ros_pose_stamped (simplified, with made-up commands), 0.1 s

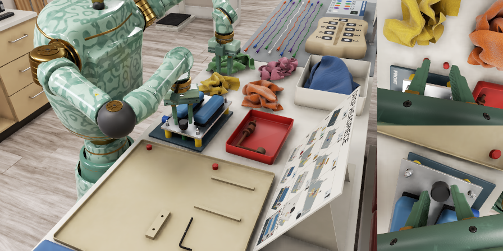R 412 -54 91, 0 0 -100, -87 -50 0, 36. L 434 257 130, -1 1 -100, 100 -6 -1, 34. Base. Camera 881 -894 737, -39 72 -57, 90 44 -6
right_pose: {position: {x: 0.4122, y: -0.0542, z: 0.0908}, orientation: {x: -0.866, y: 0.500, z: -0.001, w: 0.001}}
right_gripper: {position: 0.0358}
left_pose: {position: {x: 0.4341, y: 0.2575, z: 0.1296}, orientation: {x: -0.730, y: -0.684, z: 0.001, w: 0.009}}
left_gripper: {position: 0.0336}
base: {forward: 0.0000, left: 0.0000, turn_left: 0.000}

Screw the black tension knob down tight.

right_pose: {position: {x: 0.4125, y: -0.0545, z: 0.0943}, orientation: {x: -0.964, y: 0.266, z: -0.001, w: 0.001}}
base: {forward: 0.0000, left: 0.0002, turn_left: 0.000}
